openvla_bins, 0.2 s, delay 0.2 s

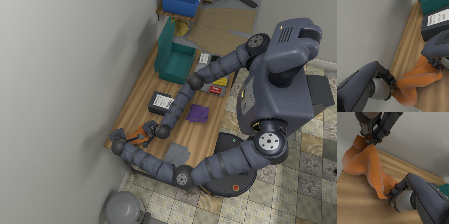R -108 132 1255, 1 46 89, -71 -62 34, 0, tips 15 38 125, 22 51 126, 5 50 126, -12 47 122, -27 49 109. L -237 154 1166, 1 46 89, 40 81 -43, 0, tips 16 -48 121, 18 -59 126, 4 -52 123, -12 -50 122, -27 -53 110. Base. Camera 1217, -1 -46 -89

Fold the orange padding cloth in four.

128 115 123 128 121 116 0 128 128 128 128 128 128 128 128 128 128 128 128 128 128 128 129 126 125 128 124 120 0 128 128 128 128 128 128 128 128 128 128 128 128 128 128 128 128 128 128
